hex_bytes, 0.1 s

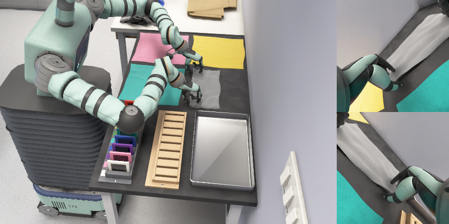R 94 957 1051, 9 100 -1, 99 -9 -11, 19, tips 12 18 104, 13 61 105, 6 37 62. L 116 956 1245, 9 100 -1, -99 9 10, 19, tips 12 -17 104, 13 -61 105, 5 -36 62. Base. Camera 973, 0 70 72, 100 0 0

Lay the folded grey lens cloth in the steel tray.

802801806800800800C398008008008008008008008008007FF80180F800800800C20800800800800800800800800800800800800
